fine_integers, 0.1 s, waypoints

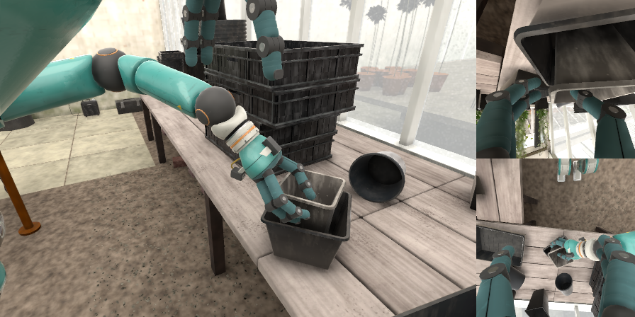R 464 -192 1122, 0 0 -100, 0 100 0, 126, tips 0 -75 146, 12 74 147, -12 74 147. L 612 -193 862, 38 -62 -69, 90 42 11, 45, tips 0 31 146, 12 -31 147, -12 -30 147. Camera 290 -465 1153, 50 75 -44, 82 -57 -2
46425,-19212,112174,6,-31415,-2,12610,0,-7487,14559,1151,7361,14675,-1152,7361,14675,61189,-19335,86225,13190,19727,-4297,4492,0,3142,14566,1152,-3078,14702,-1151,-3041,14680

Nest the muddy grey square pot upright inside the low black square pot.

46411,-19205,112182,5,-31416,-1,12610,0,-7487,14560,1152,7360,14675,-1151,7360,14675,60218,-17645,89614,13198,19723,-4307,4442,0,3171,14553,1152,-3092,14695,-1152,-3055,14673
